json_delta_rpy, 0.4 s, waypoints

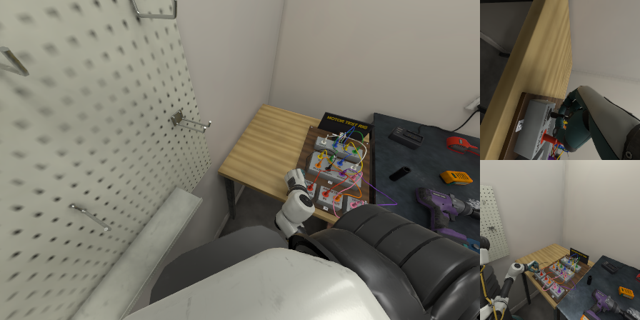R 269 -398 66, 7 -81 -58, 100 9 -1, 0, tips 17 36 107, 18 56 109, 6 45 63, -10 43 56, -22 42 51. Base. Head -22 53. Camera 59 -30 666, 55 -22 -81, -37 -93 0

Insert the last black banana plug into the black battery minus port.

{"arm": {"position": {"x": -1.6, "y": -0.6, "z": -12.6}, "rotation": {"roll": 0.3, "pitch": -1.9, "yaw": 9.9}, "thumb": {"thumb_x": 4.4, "thumb_y": 24.1, "thumb_z": -17.6}, "index": {"index_x": 6.0, "index_y": -23.5, "index_z": -19.9}, "middle": {"middle_x": 0.0, "middle_y": 0.0, "middle_z": 0.1}, "ring": {"ring_x": -0.4, "ring_y": 0.4, "ring_z": -0.7}, "little": {"little_x": 0.0, "little_y": 0.5, "little_z": -0.6}}, "base": {"forward": 0.2, "left": -0.1, "turn_left": 0.0}}
